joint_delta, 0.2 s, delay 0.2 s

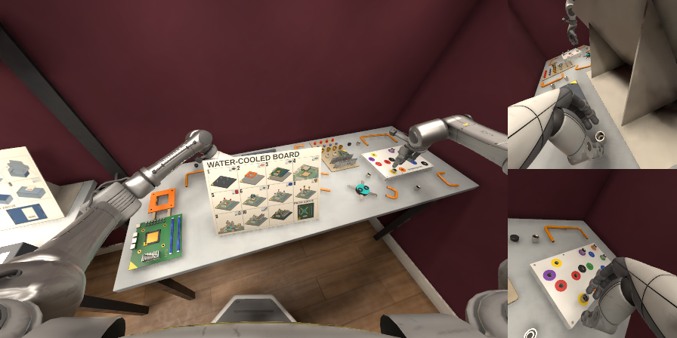R joints 54 72 -63 51 -115 56 -124, 681 -666 905, -4 4 -100, 57 -82 -5, 30, tips 15 28 134, 25 74 135, 7 73 135, -11 44 71. L joints 47 32 -41 80 87 -76 -36, 638 106 843, -25 -5 -97, -18 98 0, 32, tips 15 -27 134, 26 -75 136, 7 -74 136, -11 -43 71. Torso joints 760. Base. Camera 136 -3 1458, 68 0 -73, -1 -100 0

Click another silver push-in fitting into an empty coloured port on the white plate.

R500500500500500500500499t500500500i500500500m500501501r500501499 L487492494493490512488485t501493500i500508500m500509500r500500500 B500500500
